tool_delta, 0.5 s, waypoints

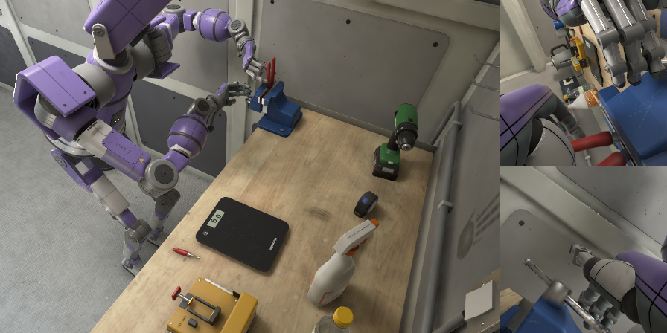R 38 728 1060, 97 4 24, -24 5 97, 0, tips 64 96 79, 21 69 129, 4 55 125, -13 57 122. L 107 642 1061, 85 32 -43, 46 -1 89, 29, tips 16 -17 124, 14 -77 125, 7 -45 63, -10 -43 55. Camera 1693, 5 72 69, 100 -6 0

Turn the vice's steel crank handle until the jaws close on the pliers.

R539477483500500500500t500500500i500491499m500498500r500500500 L501499503500500500485t504473494i503525494m500500500r500500500
